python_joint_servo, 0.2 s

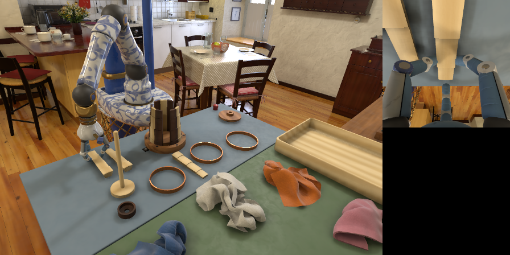R joints 45 35 -9 106 5 41 63, 332 -359 23, -4 -1 -100, -49 -87 2, 55, tips 0 -25 147, 21 13 147, -50 29 147. Torso joints 482. Base. Camera 1162 -596 598, -65 58 -49, 65 76 4
arm.servo_j([0.785, 0.604, -0.153, 1.851, 0.084, 0.709, 1.103])
arm.gripper.move(0.055)
arm.move_thumb(0.000, -0.025, 0.147)
arm.move_index(0.021, 0.013, 0.147)
arm.move_middle(-0.050, 0.029, 0.147)
torso.move(0.482)
base.move(0.000, 0.000, 0.000)

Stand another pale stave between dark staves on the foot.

arm.servo_j([0.825, 0.552, -0.140, 1.884, 0.105, 0.710, 1.055])
arm.gripper.move(0.041)
arm.move_thumb(0.000, -0.021, 0.146)
arm.move_index(0.016, 0.007, 0.145)
arm.move_middle(-0.050, 0.028, 0.147)
